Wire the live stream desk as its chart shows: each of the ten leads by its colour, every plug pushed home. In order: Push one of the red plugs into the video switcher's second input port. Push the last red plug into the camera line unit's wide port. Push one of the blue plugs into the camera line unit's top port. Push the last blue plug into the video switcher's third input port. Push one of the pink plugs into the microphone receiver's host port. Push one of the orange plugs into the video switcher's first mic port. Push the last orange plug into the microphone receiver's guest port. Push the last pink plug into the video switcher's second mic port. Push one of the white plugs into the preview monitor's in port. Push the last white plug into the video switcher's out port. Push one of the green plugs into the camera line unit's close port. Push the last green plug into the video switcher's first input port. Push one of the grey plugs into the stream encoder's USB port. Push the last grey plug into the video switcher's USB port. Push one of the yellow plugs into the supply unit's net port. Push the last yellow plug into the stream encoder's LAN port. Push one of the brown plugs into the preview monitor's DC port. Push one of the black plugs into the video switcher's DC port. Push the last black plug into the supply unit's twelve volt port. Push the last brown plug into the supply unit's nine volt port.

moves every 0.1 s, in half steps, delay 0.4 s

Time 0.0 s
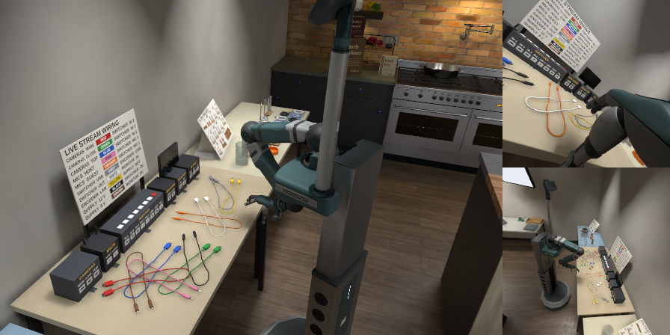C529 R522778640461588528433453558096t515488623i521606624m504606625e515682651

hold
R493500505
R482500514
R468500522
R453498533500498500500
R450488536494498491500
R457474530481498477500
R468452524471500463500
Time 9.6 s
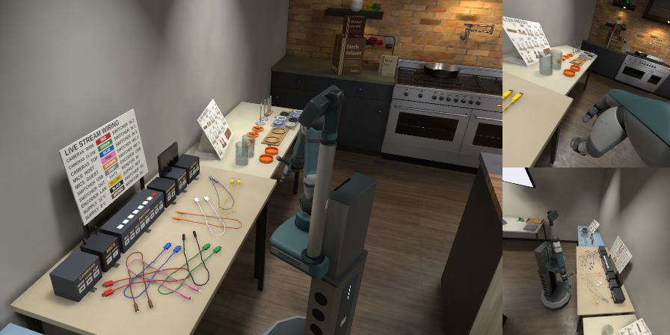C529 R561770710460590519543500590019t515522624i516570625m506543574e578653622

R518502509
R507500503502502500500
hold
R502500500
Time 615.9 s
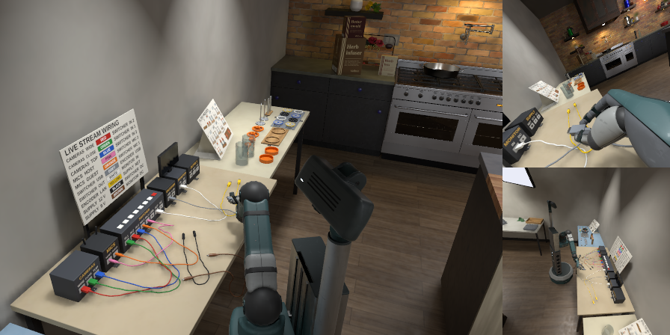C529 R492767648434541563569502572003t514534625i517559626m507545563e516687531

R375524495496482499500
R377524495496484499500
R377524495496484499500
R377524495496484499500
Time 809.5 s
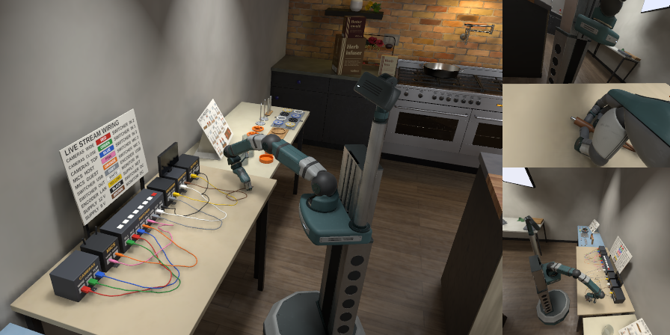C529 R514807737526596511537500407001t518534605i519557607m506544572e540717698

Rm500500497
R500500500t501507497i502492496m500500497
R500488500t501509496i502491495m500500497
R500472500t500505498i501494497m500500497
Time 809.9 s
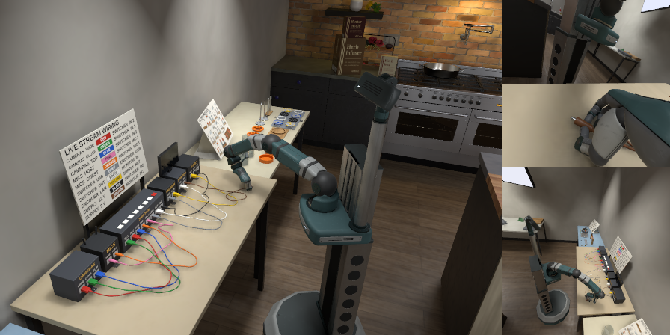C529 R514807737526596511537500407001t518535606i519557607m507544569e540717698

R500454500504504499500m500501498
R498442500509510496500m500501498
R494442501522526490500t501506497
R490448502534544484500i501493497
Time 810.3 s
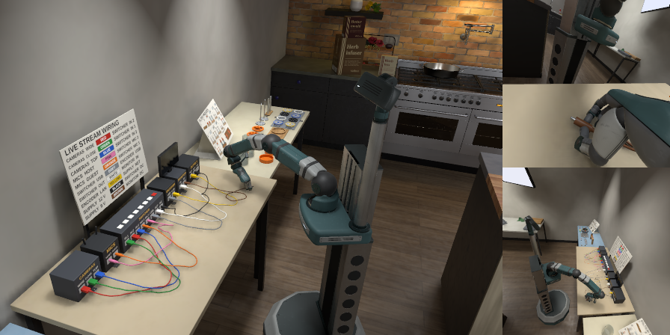C529 R514806737526596511537500407001t518535606i519557607m507544565e540716698

R486452503543558480500t501508496i501492496
R483458505545568479500t502510495i502491495
R481458508545572481500t501511494i502489493
R482460512544574484500t502512494i503488493
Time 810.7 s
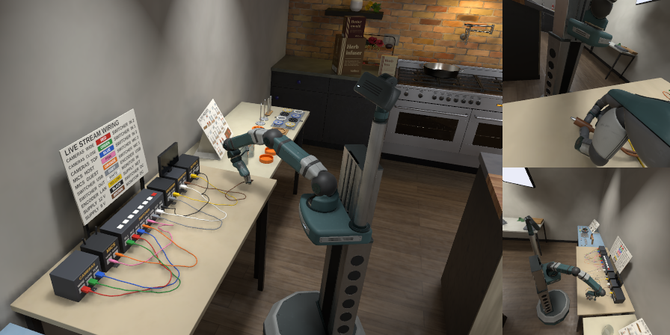C529 R514795737531594516528507404001t517534606i519557608m507545563e541708696

R482458514542578486500t502514493i503487492
R481460516541580488500
R479460518537580491500t502515492i503486492
R479460520535582493500
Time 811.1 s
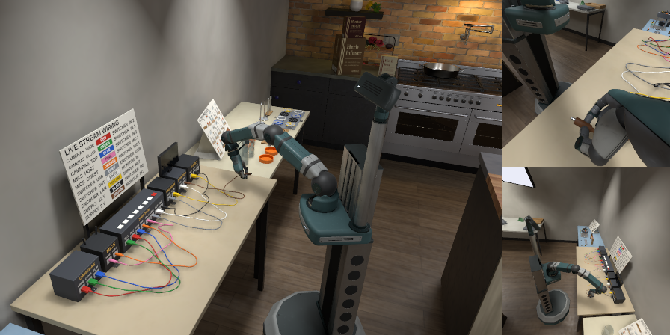C529 R511784738554580524485538409001t518535606i519556608m507545562e541702693

R479460520534586496500
R479462520532586498500
R478466522529586501500
R478472522527584503500
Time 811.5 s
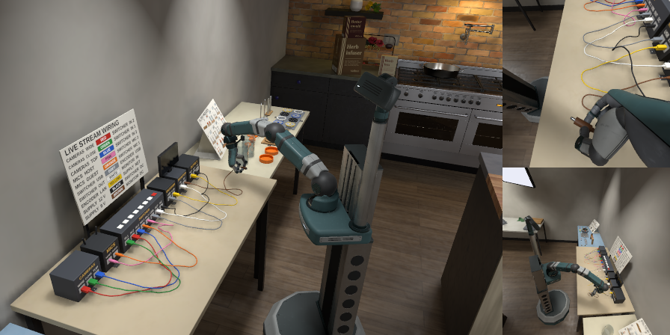C529 R507775741572569508445564446001t518535606i519556607m507545562e543699693

R479484520519568503500
R484494513513546504500
R491500508507524503500t502513494i503488493
Rt502509496i502491495
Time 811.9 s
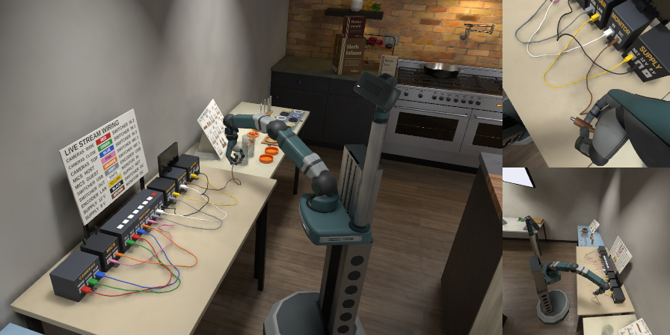C529 R502767744569569478430572505000t518535606i519556608m507545562e545696693

R500500500t501506497i501493497
hold
hold
Rt501507497
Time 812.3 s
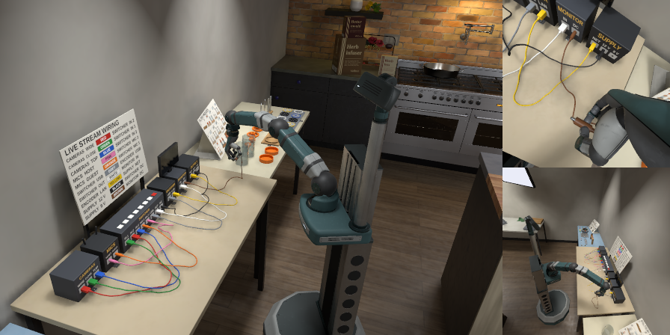C529 R498765747557573462437568537001t518535606i519556608m507545562e547694693

hold
R497500486502510502500
R491500461507530503500
R484498426513554506500
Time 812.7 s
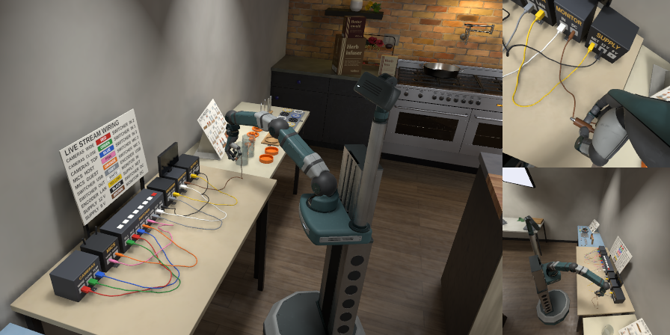C529 R498765747556573462437568537001t518535606i518556608m507545562e547694693

R478496394516578509500i502492495
R479496390514580512500t501509495i502491494
R485496411510564512500t501511495i502489494
R492500445506540509500t502512494i502488493
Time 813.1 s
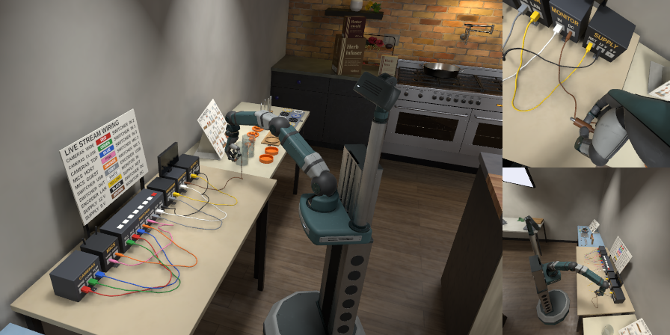C529 R497765743552574458441567545001t518534606i518556608m507545562e548690690

R496500478501518504500i502489494
Rt501507497i501493496
R498500500
hold
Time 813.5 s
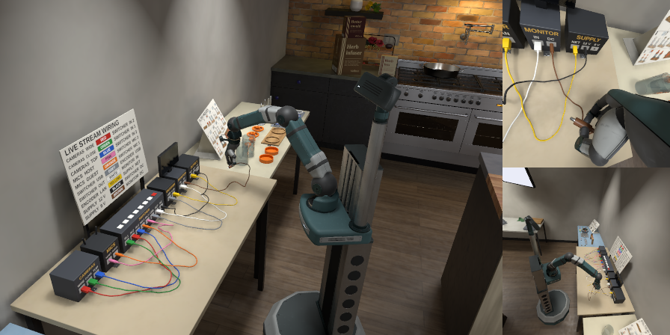C529 R492765721520582446469557576001t517535606i518556608m507545562e554671674

hold
B504500496
B514500489
B525500479
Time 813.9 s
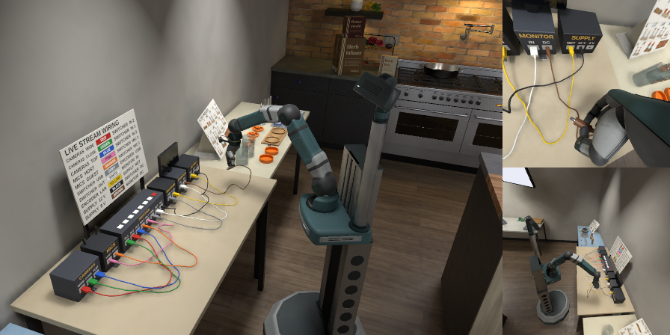C529 R491765719514583446474556579001t518534606i518556608m507545562e555669672

R496502501 B536499470
B546498462
B554498456
R498502500 B560498452
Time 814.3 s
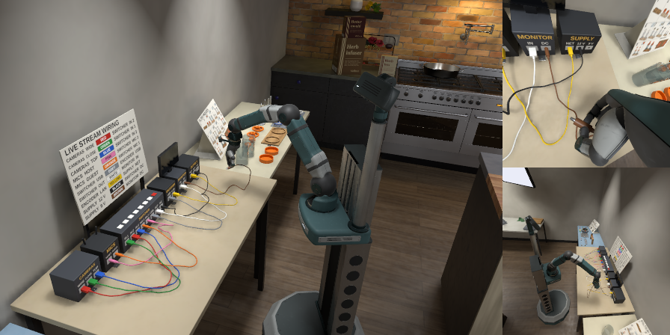C529 R490765720513583445475556579001t518534606i518556608m507545562e553669673

B564497448
R500500502 B566497444
B566497445
B564497447
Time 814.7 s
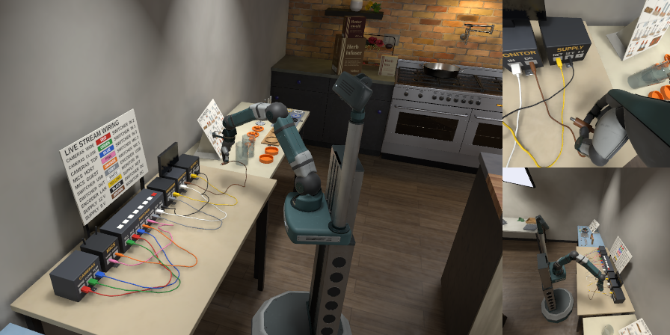C529 R481765732507583444484556581001t518534606i518556608m507545562e539669678

B560497450
B554497456
R502500500500500500500 B546498463
B538499471
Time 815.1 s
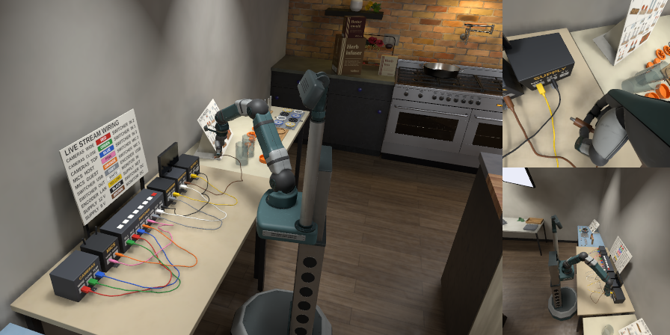C529 R469765751498583444497556583001t518534606i518556608m507545562e518669688

B527499479
R500498500 B515499487
R502498498
hold
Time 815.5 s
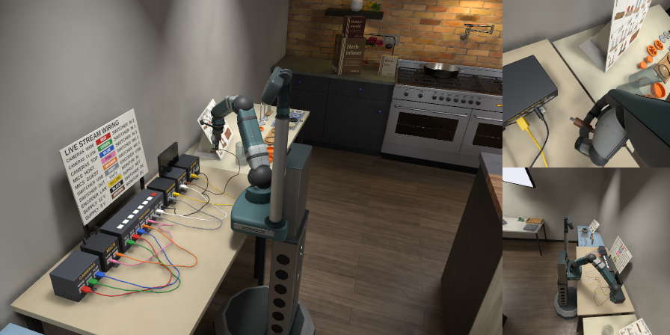C529 R463765769491583445509556582001t518534606i518556608m507545562e502669700

hold
hold
B500500500
hold
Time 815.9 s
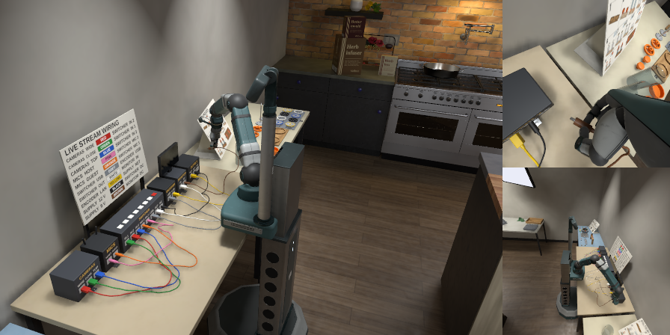C529 R460765775488583445512556582001t518534606i518556608m507545562e497669704

R497514493502508502500
R490538479507520505500
R481570465512534510500
R475596454515548515500
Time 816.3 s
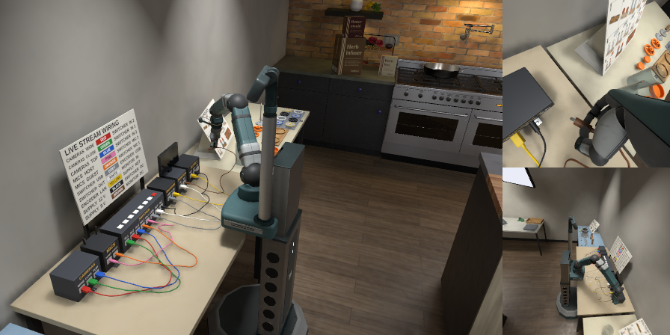C529 R460765774488583445512556582001t518534606i518556608m507545562e497669704

R474604458513544516500t502508496i502492495
R473594475508526511500t502510495i502490494
R478572490505512505500t502511494i503489493
R484550499t502513494i503488492
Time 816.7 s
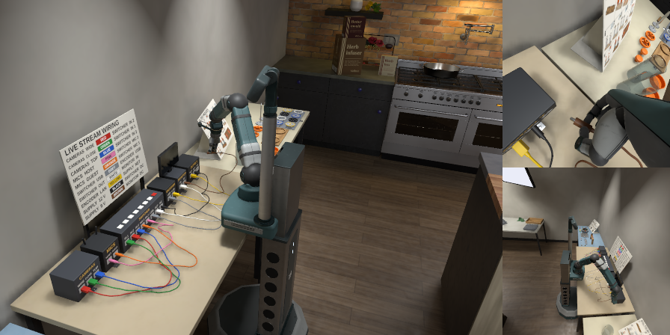C529 R458774770478585452522553582001t518534606i518556608m507545562e497668702

R490528502500500502500t502514493i502486491
Rt501510495i499490494
R500502500t501507498i501494497
hold
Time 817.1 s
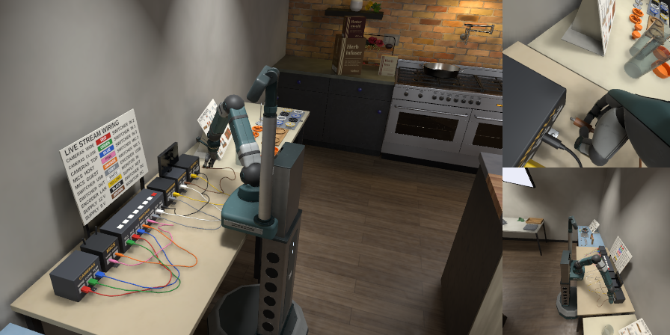C529 R451793765461585464536550579001t518534606i519556608m507545562e492671704

R500500500500500500500t501507497
hold
R498500500504498501500
R489498504511494504500
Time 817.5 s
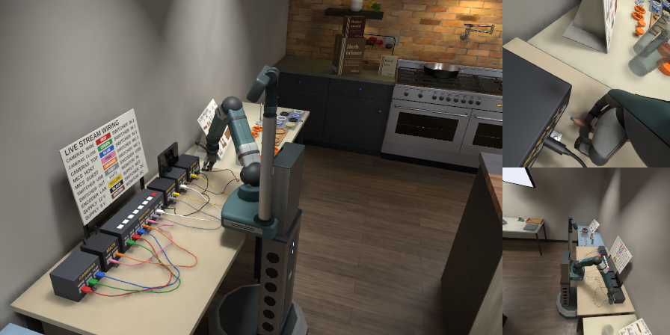C529 R450797765461585464536550579001t518535606i519556608m507545562e491674706

R481498506516490507500
R483498505511494504500
R489500504
R493500503
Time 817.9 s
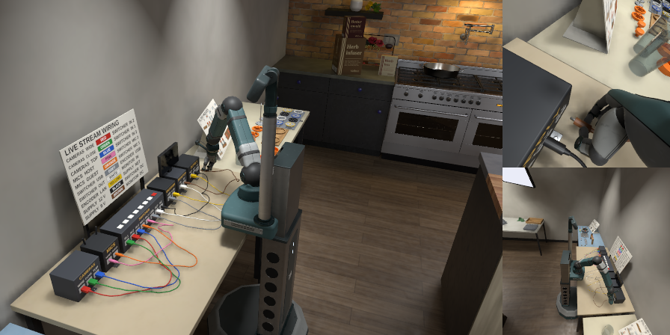C529 R450797765461585465535549580001t518534606i519556608m507545562e491674706

R493500503
R490500502500500500500
R492500501
Rt502508496i502492495
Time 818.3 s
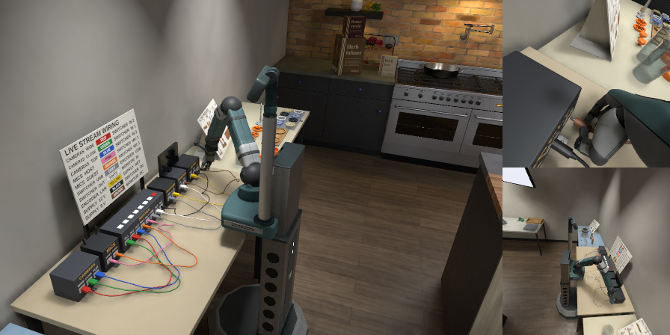C529 R446797767460586469530544585001t518534606i519556608m507545562e490673705

Rt502510495i502491494
Rt502511495i502489494
Rt502512494i502488493
R496500503t502515492i503486491
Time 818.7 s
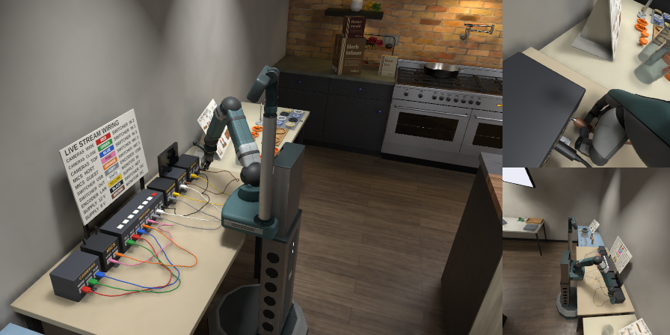C529 R445797767460586469530544585001t517534606i518556608m507545562e489674706

R493500503t503515492
R489498504500498500500
R485498505
R483498507
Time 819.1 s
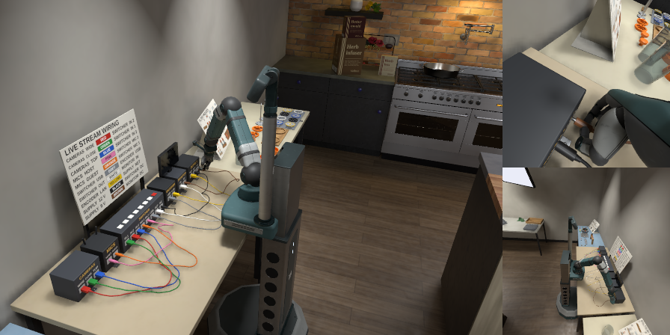C529 R445797767460586469530544585001t517535606i519556608m507545562e489674705

R481498508
R481500508502498500500
hold
R487500507500498500500
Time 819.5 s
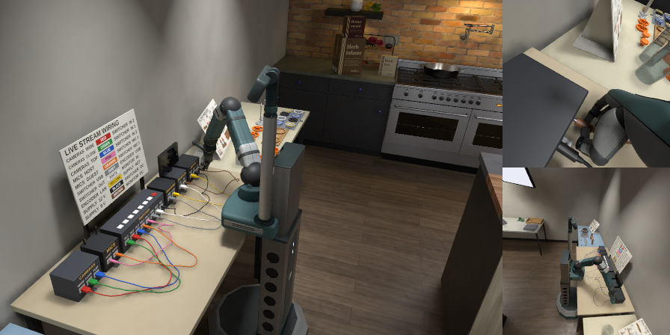C529 R444797767460586469529545585000t516535606i519556608m507545562e488675706

hold
R489500506
R491500504t503509496i502490495
R496500503t501502499i501497499
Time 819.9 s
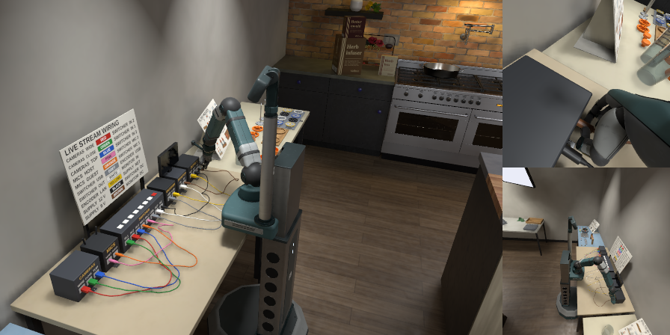C529 R443797768460586469529545585000t516535605i519556608m507545562e488675706

R500502500500500500500t500498500i500501500
R500502500t500496501i499503500
R500502500t500493500i499508499m500500501
Rt501493500i498508499m500499505
R502496500t502496501i499506500m500499506
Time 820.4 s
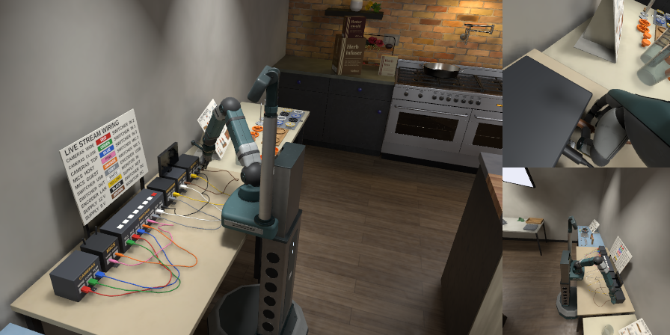C529 R443797768460586469529545585001t515535605i519557608m507545562e488675706

R510482498500500500500t502500501m500500506
R518466497500502500500i500500501m500500506
R523448492500504500500i500499500m500500506
R529436480
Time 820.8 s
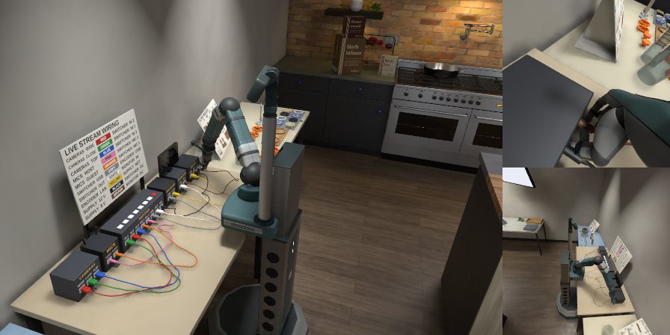C529 R442797767460586469529545585010t515529606i518564607m507545564e488675706

R538426462498502498500
R544422441493502497500
R548418420491502496500
R550416407491500496500
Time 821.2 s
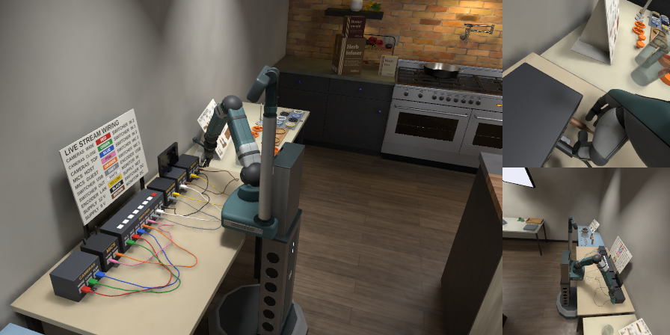C529 R446790767459586469530544584011t517529607i518566608m507544572e491670702

R551416403491500494500
R553416403489500494500
R551416403489500494500
R548420408489498494500
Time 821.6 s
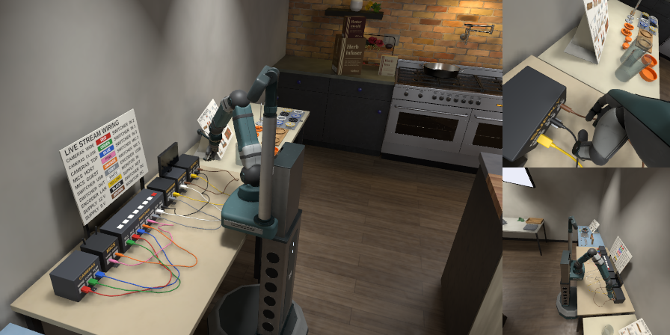C529 R455774755460586468533546582011t517529607i518565608m507544574e501658686

R537438428491498496500
R526458452493500497500
R512480477
hold
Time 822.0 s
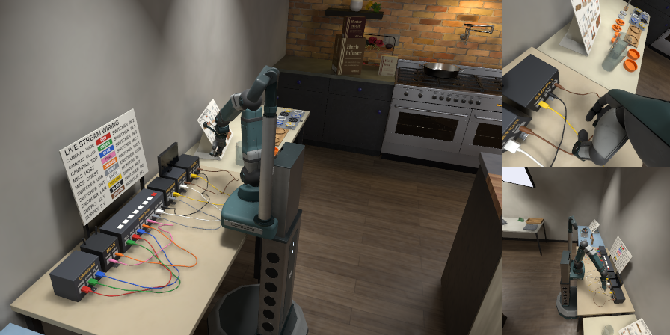C529 R466755734462585463535550579011t517529607i518565608m507544574e514651661

R498500500498498498500
R498500500
hold
hold
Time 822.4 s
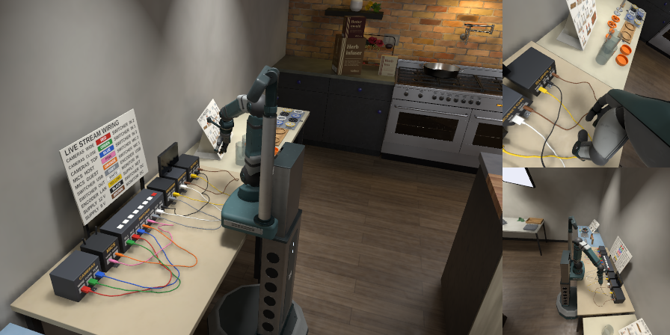C529 R473746722464584460536552578011t517529607i518565608m507544574e521650647

hold
hold
hold
hold
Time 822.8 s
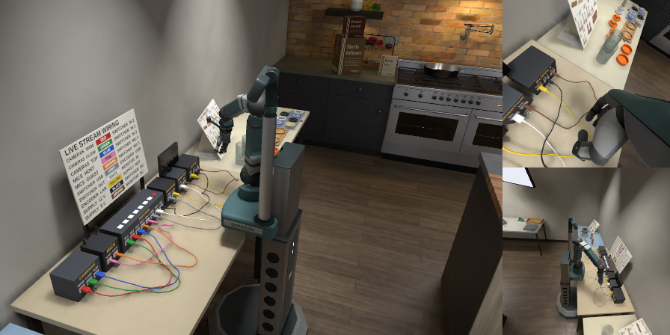C529 R472746722465584459535553577011t517529607i518565608m507544574e521650647

hold
hold
hold
hold
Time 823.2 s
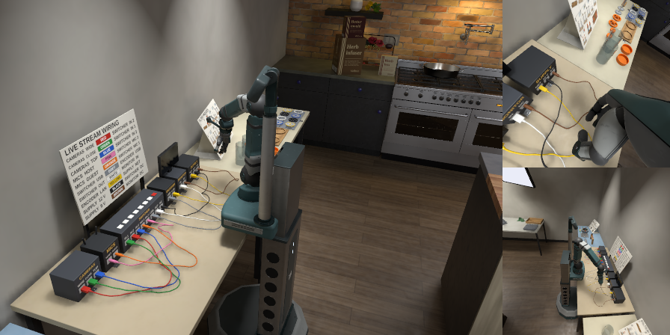C529 R472745722465584459535553577011t517529607i518565608m507544574e521650648

hold
hold
hold
hold
